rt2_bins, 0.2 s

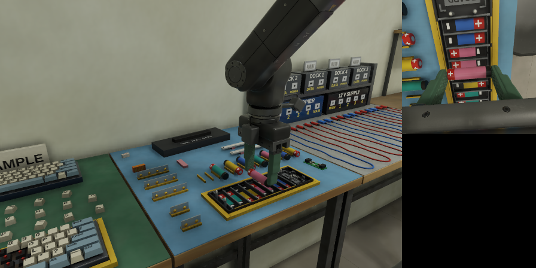R 425 32 50, 0 0 -100, -100 0 0, 64. Base. Camera 17 410 337, 82 -46 -34, -50 -87 -2

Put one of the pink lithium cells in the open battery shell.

0 129 127 120 128 128 128 121 128 128 128
